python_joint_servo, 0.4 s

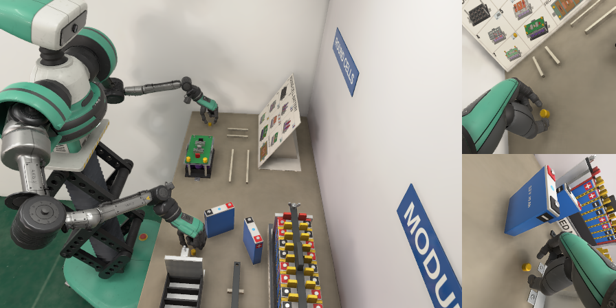R joints 60 65 -93 113 19 -62 69, 446 -286 842, 0 -27 -96, 100 0 0, 21, tips 15 22 124, 15 72 125, 7 43 74, -10 40 66, -22 39 59. L joints -9 31 19 99 41 -59 -14, 424 442 823, 0 0 -100, -100 1 0, 13, tips 15 -27 124, 15 -67 126, 6 -43 74, -10 -40 66, -22 -39 60. Torso joints 336. Base. Camera 594 -916 1785, -4 76 -65, 100 6 1
right.servo_j([1.044, 1.136, -1.624, 1.977, 0.328, -1.082, 1.208])
right.gripper.move(0.021)
right.move_thumb(0.015, 0.022, 0.124)
right.move_index(0.015, 0.072, 0.125)
right.move_middle(0.007, 0.043, 0.074)
right.move_ring(-0.010, 0.040, 0.066)
right.move_little(-0.022, 0.039, 0.059)
left.servo_j([-0.163, 0.533, 0.325, 1.723, 0.715, -1.029, -0.240])
left.gripper.move(0.013)
left.move_thumb(0.015, -0.027, 0.124)
left.move_index(0.015, -0.067, 0.126)
left.move_middle(0.006, -0.043, 0.074)
left.move_ring(-0.010, -0.040, 0.066)
left.move_little(-0.022, -0.039, 0.060)
torso.move(0.336)
base.move(0.000, 0.000, 0.000)

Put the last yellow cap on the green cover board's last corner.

right.move_index(0.015, 0.071, 0.125)
right.move_middle(0.007, 0.044, 0.074)
right.move_little(-0.021, 0.039, 0.059)
left.servo_j([-0.164, 0.528, 0.321, 1.709, 0.714, -1.013, -0.249])
left.gripper.move(0.003)
left.move_thumb(0.015, -0.033, 0.124)
left.move_index(0.016, -0.057, 0.126)
left.move_middle(0.007, -0.043, 0.074)
left.move_little(-0.021, -0.039, 0.059)
